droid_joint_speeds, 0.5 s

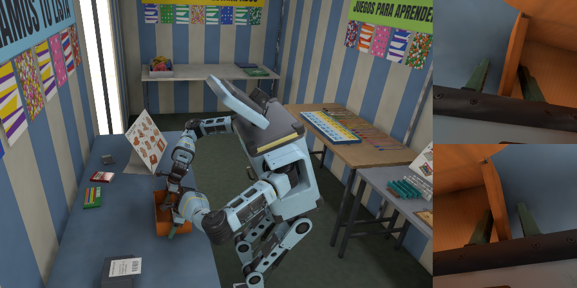R joints 96 33 -99 103 -132 71 -103, 522 -133 21, 38 0 -92, 6 -100 3, 42. L joints 91 29 -95 104 44 -81 85, 505 115 20, 38 8 -92, 7 -100 -6, 50. Torso joints 436. Base. Camera 508 1204 1041, -16 -87 -46, -99 17 4

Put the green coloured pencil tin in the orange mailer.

[0.30, 0.16, 0.15, 0.30, 0.58, 0.28, -0.09, 0.09, 0.23, 0.12, 0.20, 0.34, 0.48, -0.28, -0.01, 0.09, 0.002, 0.000, 0.000, 0.000]
